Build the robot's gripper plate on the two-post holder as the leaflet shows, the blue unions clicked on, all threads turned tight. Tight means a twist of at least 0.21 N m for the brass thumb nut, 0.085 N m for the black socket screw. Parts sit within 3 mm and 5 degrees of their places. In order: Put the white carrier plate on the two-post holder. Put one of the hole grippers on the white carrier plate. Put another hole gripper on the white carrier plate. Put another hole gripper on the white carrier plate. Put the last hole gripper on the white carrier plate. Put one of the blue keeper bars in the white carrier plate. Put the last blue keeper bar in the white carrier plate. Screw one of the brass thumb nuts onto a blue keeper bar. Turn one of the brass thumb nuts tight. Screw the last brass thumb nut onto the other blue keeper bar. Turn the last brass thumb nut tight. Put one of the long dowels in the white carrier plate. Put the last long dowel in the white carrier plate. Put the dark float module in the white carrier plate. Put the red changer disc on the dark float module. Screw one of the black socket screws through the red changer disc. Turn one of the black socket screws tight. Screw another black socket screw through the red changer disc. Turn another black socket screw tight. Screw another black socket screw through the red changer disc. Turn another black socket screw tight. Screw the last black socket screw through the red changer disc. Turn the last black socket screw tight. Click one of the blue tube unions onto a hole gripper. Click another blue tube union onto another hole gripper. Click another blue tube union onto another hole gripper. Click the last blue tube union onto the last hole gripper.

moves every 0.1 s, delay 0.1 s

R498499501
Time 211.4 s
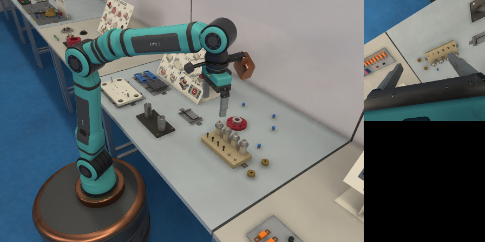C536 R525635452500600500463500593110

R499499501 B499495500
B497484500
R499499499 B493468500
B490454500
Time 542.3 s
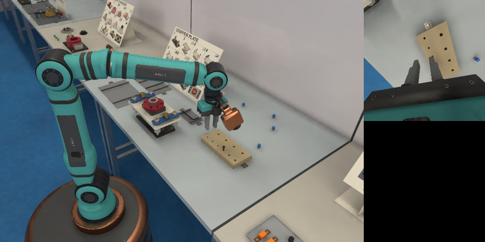C536 R533689486499600500590501544024

R528524475500485499500
R515516485499491499500
R507509493499495499500
hold
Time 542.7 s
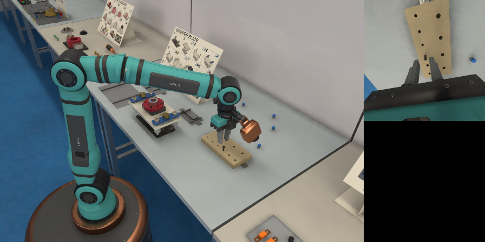C536 R541696478499600500581500558024

hold
R499499500
hold
hold
hold
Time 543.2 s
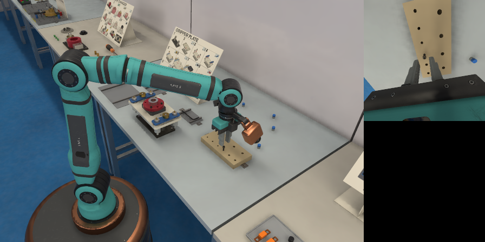C536 R542697478500600500581500559024

R499498501
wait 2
R499505502
R499512502
R499517502
R499517501
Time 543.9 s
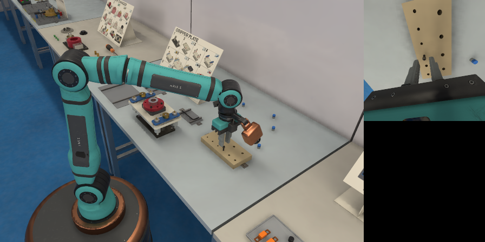C536 R542700478500600500581500559024

R498513500
hold
hold
R499499500500500500484
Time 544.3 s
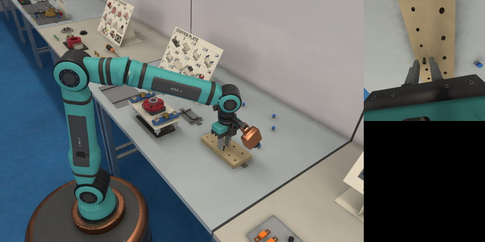C536 R542703478500600500581500559024

hold
hold
R499499501
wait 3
R499488500500500499495
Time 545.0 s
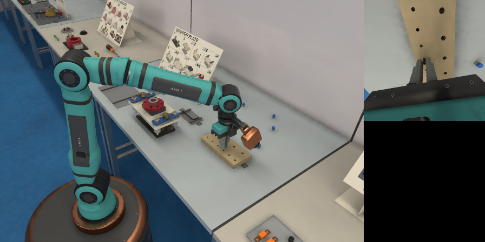C536 R542703478500600500581500559009

R499475500500500499495
R499456500500500499495
R497441501500498500500
R490433506500491500500
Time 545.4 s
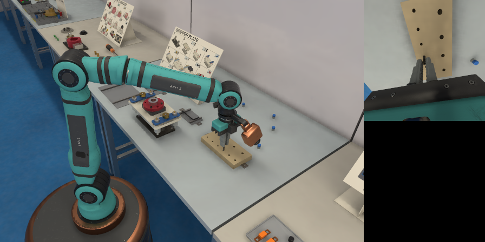C536 R542696478500600500581500559009

R481431512500484501500
R467438522500477500500
R454447530500474500500
R444459536500473500500
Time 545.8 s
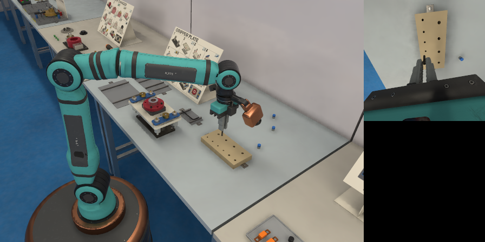C536 R536676482500600500570500572009

R438469540500473500500
R435478542500473501500
R433483543501473501500
R432488543501472501500
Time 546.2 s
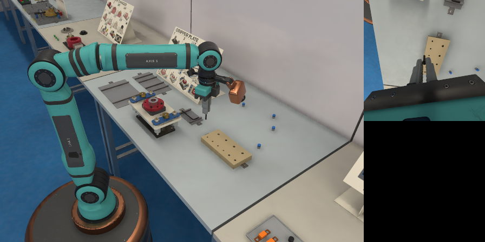C536 R518667494500600499547500588009

R432491543501472500500
R432493543501472500500
R432495544501473500500
R432496544501473501500
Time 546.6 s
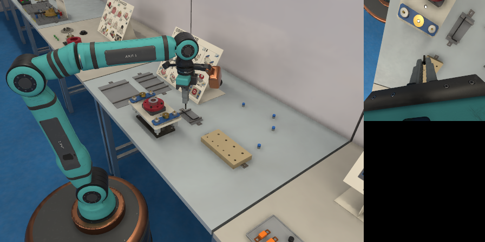C536 R498664507501600499519500598009

R431498544501473501500
R431500544501472501500
R432503543501472501500
R434508542501473501500
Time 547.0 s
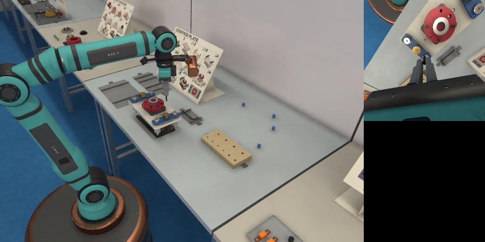C536 R478663521501600500490501599009

R439512539501475501500
R452516530501480500500
R467518521501485500500
R481515511501490501500
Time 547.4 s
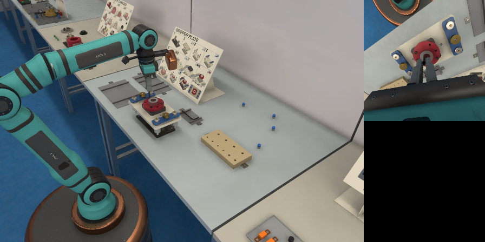C536 R461667532501600500465501594009

hold
hold
R498501501500500500500
hold
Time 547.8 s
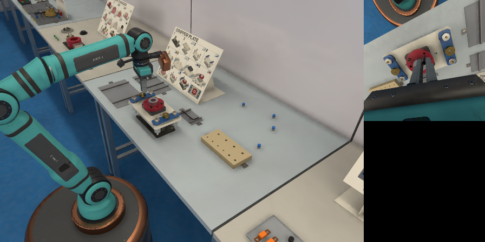C536 R457670534500600500459500591009

hold
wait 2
R500500500
R501501500
R501503500
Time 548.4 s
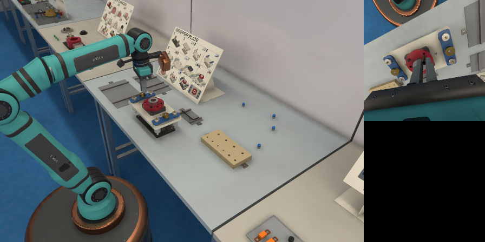C536 R457670534500600500460500591009

R500505500
R500507500
R499507500
R499507500
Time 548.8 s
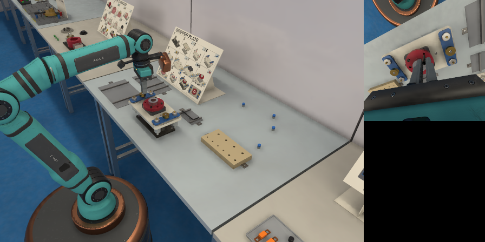C536 R458672534500600500460500591009

R499507499
R499508499
R499508499
R499508500
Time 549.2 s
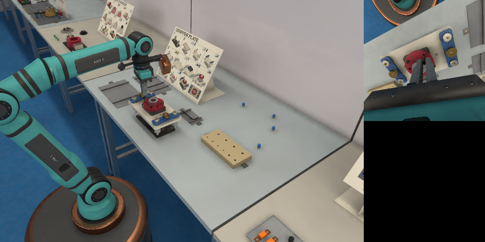C536 R458674534500600500460500591009

R499507500
R499507500
R499507500
R499507500
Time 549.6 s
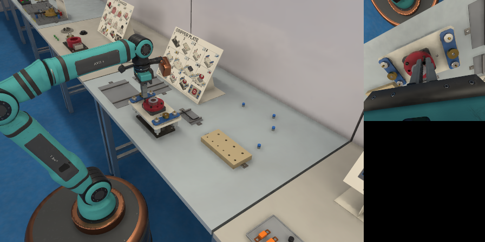C536 R458677534500600500460500591009

R499507500
R499507500
R499508500
R499508500
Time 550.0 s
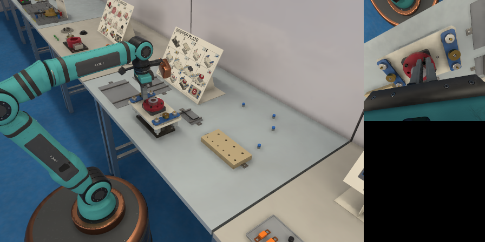C536 R458679534500600500460500591009

R499508500
R499507500
R499507500
R499507500
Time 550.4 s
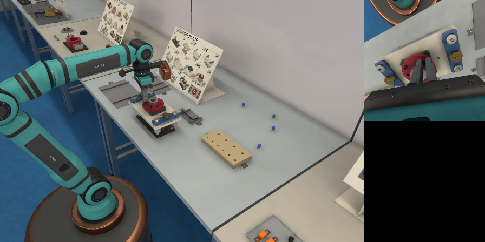C536 R458682534500600500460500591009

hold
hold
hold
R499500501500522500500
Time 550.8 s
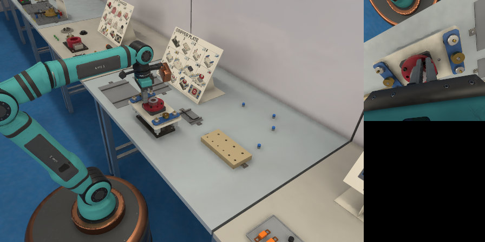C536 R458683534500600500460500591009

R499500501500545500500
R499500501500564500500
R499500501500573500500
R499500501500576500500
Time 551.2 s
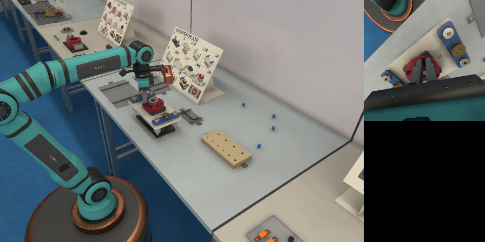C536 R458683534500600500502500600009

R499500501500574500500
R499500501500555500500
R499500500500533500510
R499500500500515500506
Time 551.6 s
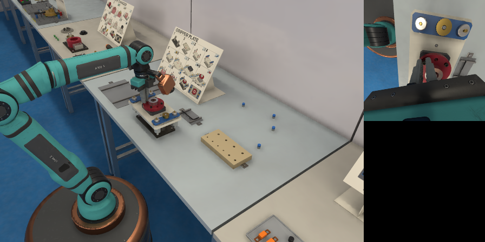C536 R458683534500600500566500575009

hold
hold
R500498500500500500500
R500494500
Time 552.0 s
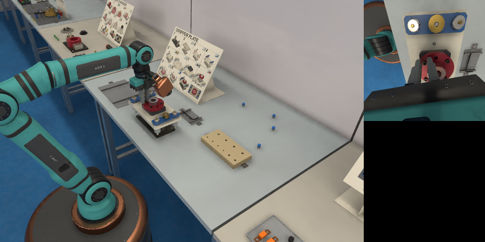C536 R458683534500600500572500569015

R500490500
R499490499
hold
hold
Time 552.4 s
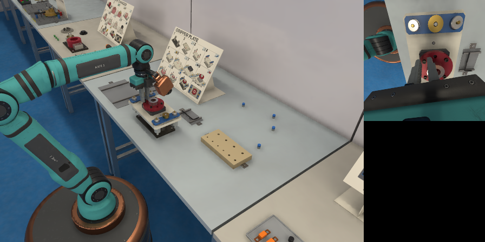C536 R458681534500600500572500569015

hold
R499499500500500500485
hold
hold
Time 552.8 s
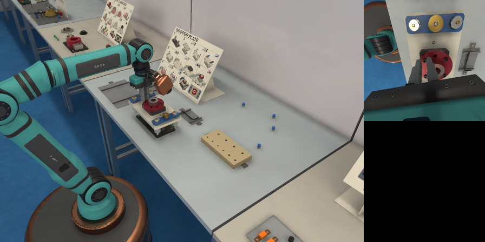C536 R458681534500600500572500570000

hold
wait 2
R500499500500496500500
R500499500500478500500
R500499500500456500500
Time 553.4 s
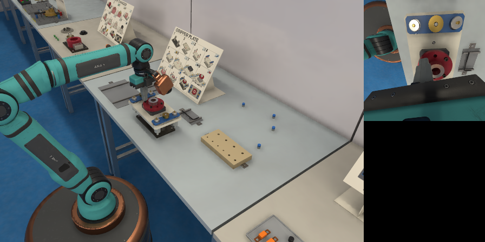C536 R458681534500600500568500573000

R499499500500438500500
R499499500500429500500
R499499499500426500500
R499500499500425500500
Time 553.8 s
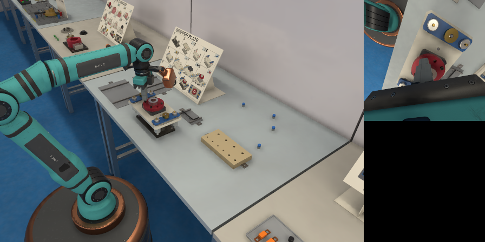C536 R458681534500600500507500600000

R499500499501425500500
R499499500501425500500
R499499500501424500500
R499499500500424500500
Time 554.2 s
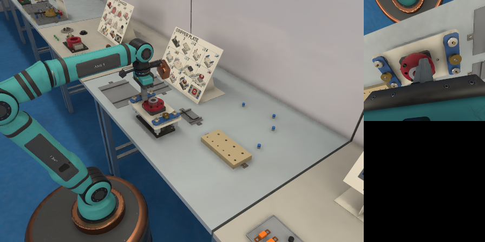C536 R458681534500600500434500575000

R499499500500424500500
R500499500500425500500
R500499500500425500500
R500499499500424500500
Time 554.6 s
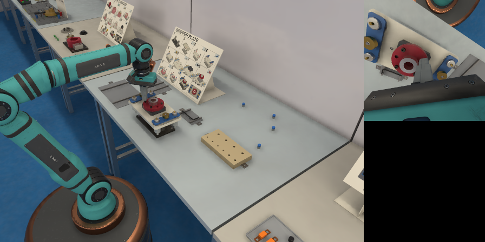C536 R458681534500600500400500505000

R499499499500424500500
R499499499500424500500
R499500500500425500500
R500500500500425500500
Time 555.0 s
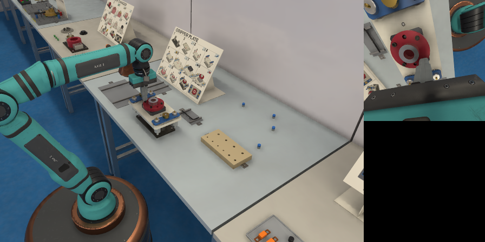C536 R458681534501600500421501439000

R500500500499424500500
R500499500499424500500
R499499500499424500500
R499499500499428500500
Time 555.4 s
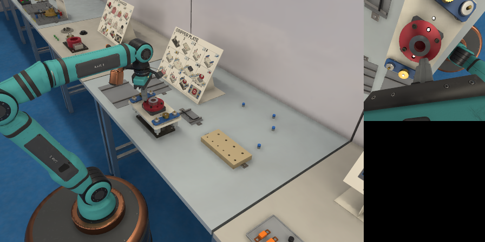C536 R458681534500600500498500400000

R499502500500447500500
R499505500500472500500
R499506500500509500500
R499504500500541500500
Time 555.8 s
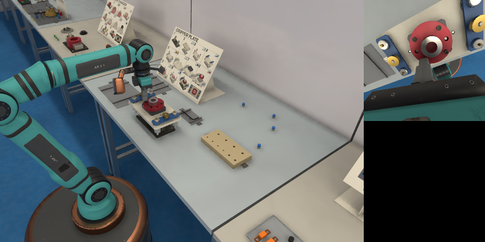C536 R458682534500600500539500408000

R499503500500564500500
R499503499500574500500
R499503499500578501500
R499503499500580501500
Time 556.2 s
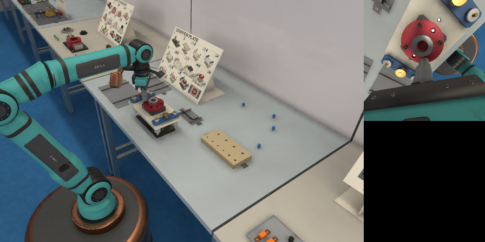C536 R458682534501600500471500404000

R499503499500580501500
R499503499500580500500
R498503499500580500500
R498503500500580500500
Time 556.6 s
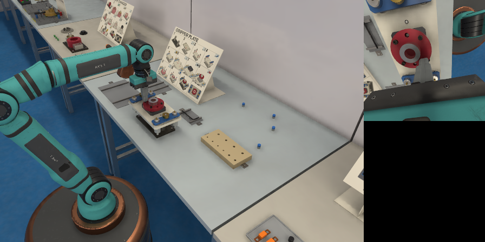C536 R458682534500600500410500457000

R498503500501580500500
R498503500501580500500
R498503500500580500500
R498503500500580500500
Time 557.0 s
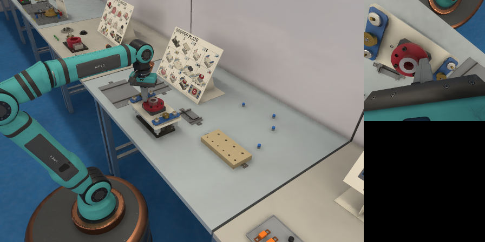C536 R458682534500600500407500538000

R498503500500580500500
R498503500500580500500
R498503500500580500500
R498503501500580500500
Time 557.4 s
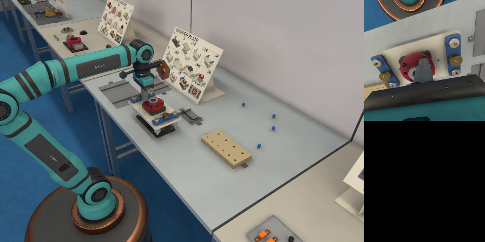C536 R458682534500600500466500594000

R498503501500580500500
R498503501500580500500
R498503501500580500500
R499503501500580500500
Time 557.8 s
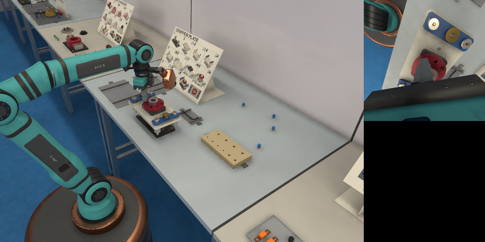C536 R458682534500600500546500589000

R499503501500580500500
R499503501500580500500
R499503501500580500500
R499503501500580501500
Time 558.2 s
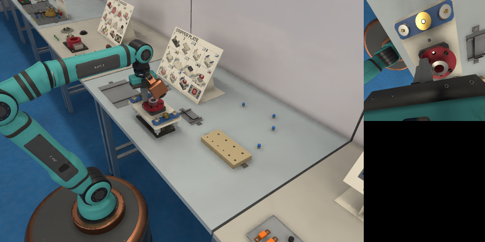C536 R458682534501600500594499535000

R499503501501580501500
R499503501501576501500
R499503500500557500500
hold
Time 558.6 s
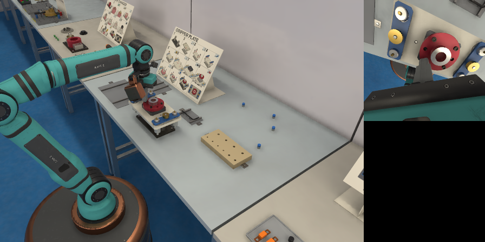C536 R458682534501600500586500450000

hold
R499503500500506501500
hold
hold
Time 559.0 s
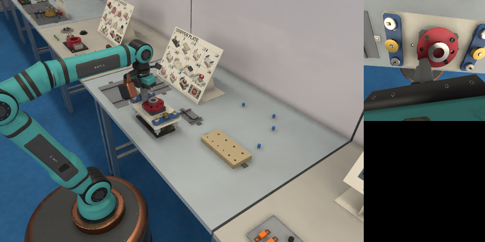C536 R458682534500600500579500439000

hold
R499500500
R499497500500497500500
R499496500500477500500
R499496500500455500500
R499497500500436500500
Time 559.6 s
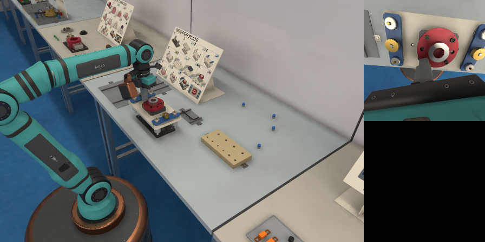C536 R458681534500600500585500447000

R500499500500427500500
R499499500500423500500
R499499500500421499500
R499499500500421499500
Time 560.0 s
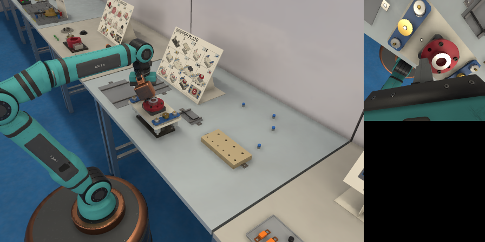C536 R458681534500600500598500519000

R499499500500421499500
R499499499500421500500
R499499499500421500500
R500499499500421500500
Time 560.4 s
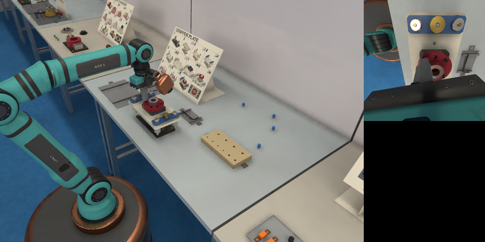C536 R458681534500600500560500580000

R500499500500421500500
R500499500501421500500
R499499500501422500500
R499500500501422500500
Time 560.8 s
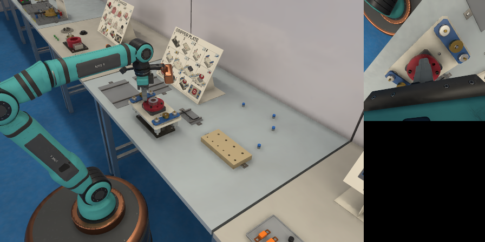C536 R458681534500600499481501598000

R499500500500422500500
R499500500500421500500
R499499499500421500500
R499499499500421500500
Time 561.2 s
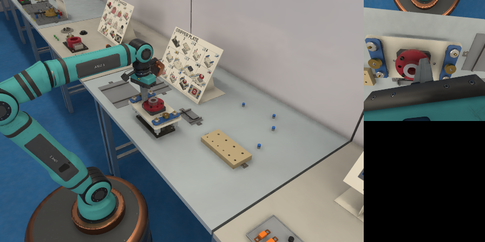C536 R458681534500600500415500553000

R499499499500421500500
R500499500500421500500
R500499500500421500500
R500499500500421500500
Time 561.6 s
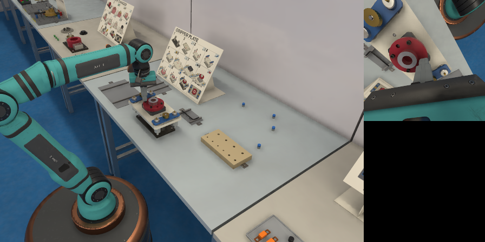C536 R458681534501600500407501462000

R499499500499421500500
R499499500499421500500
R499499500499422500500
R500499500499422500500
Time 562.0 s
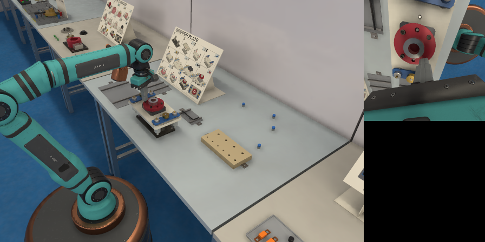C536 R458681534501600500466500406000

R500500500500425500500
R499503500500444500500
R499506500500470500500
R499505500499509500500
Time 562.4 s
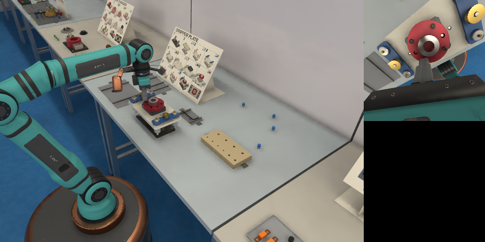C536 R458681534500600501537501407000

R499503500499541500500
R499503500500564500500
R499503499500574500500
R499503499501578500500
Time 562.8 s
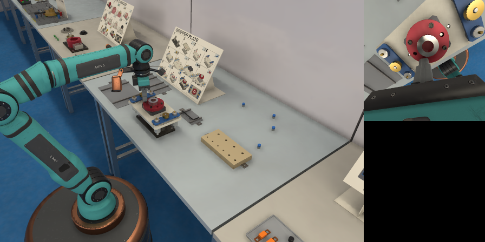C536 R458682534501600500501500400000

R499503499500580501500
R499503499501580501500
R499503499500580501500
R498503499500580500500
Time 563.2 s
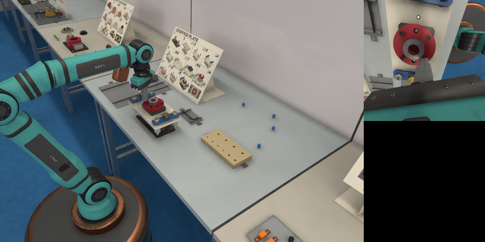C536 R458682534500600500427500431000

R498504499500580500500
R498504500500580500500
R498504500500580500500
R498504500500580500500
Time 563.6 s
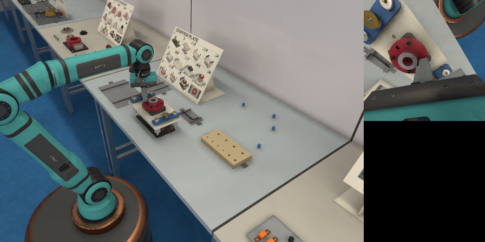C536 R458682534500600500400500507000

R498504500500580500500
R498504500500580500500
R498504500500580500500
R498504500500580500500
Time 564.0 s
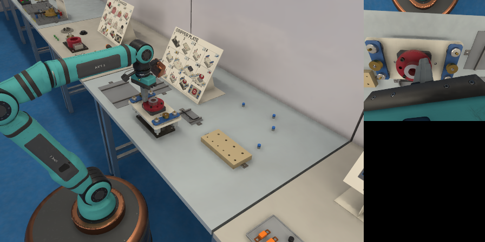C536 R458682534500600500438500579000

R498504501500580500500
R498504501500580500500
R498504501500580500500
R498504501500580500500
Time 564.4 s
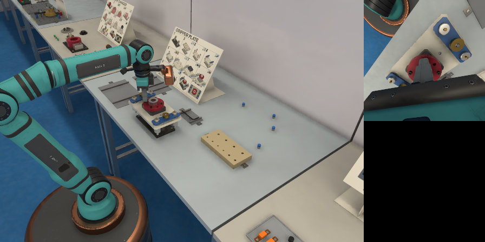C536 R458682534500600500517500599000

R498504501500580500500
R499504501500580500500
R499504501500580501500
R499504501500580501500
